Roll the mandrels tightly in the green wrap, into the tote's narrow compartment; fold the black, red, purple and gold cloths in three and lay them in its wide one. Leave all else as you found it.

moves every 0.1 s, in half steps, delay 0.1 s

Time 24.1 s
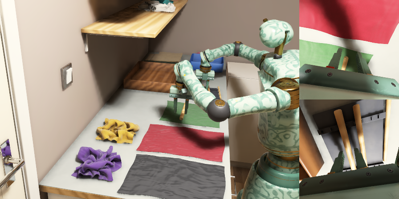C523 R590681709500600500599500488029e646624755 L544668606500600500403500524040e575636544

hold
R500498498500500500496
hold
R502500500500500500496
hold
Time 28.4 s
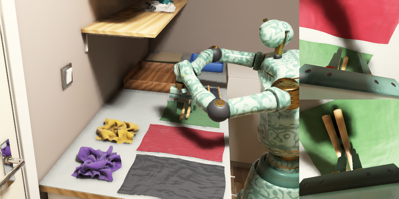C523 R561682642500600500597500476015e598620703 L544668606500600500403500524040e575636544

hold
hold
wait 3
R500500500
R500502500
R502504498
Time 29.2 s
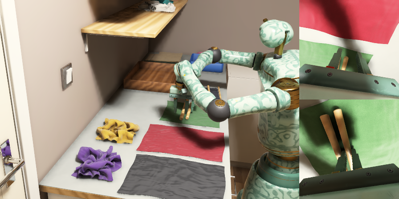C523 R561683642500600500597500476015e598621703 L544668606500600500403500524040e575636544

R502504498
R502504500
R502504500
hold
R502502500
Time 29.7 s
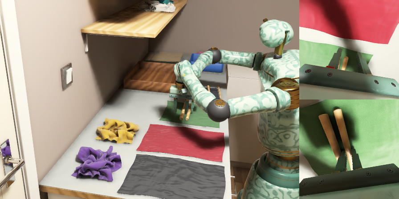C523 R561685642500600500597500476015e598622703 L544668606500600500403500524040e575636544

R500504500
R500504500
R502498500
hold
hold
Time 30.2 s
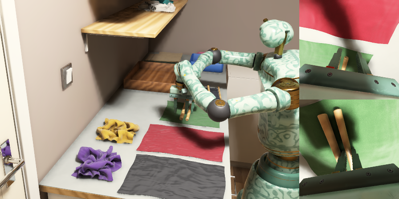C523 R561685642500600500597500476015e598623703 L544668606500600500403500524040e575636544

hold
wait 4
R500500498500500500509
hold
R502498500500500500510
R502498500500500500506
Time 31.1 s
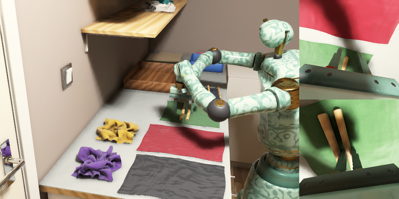C523 R561685641500600500597500476025e597623703 L544668606500600500403500524040e575636544

hold
hold
hold
R502490500
R502480500
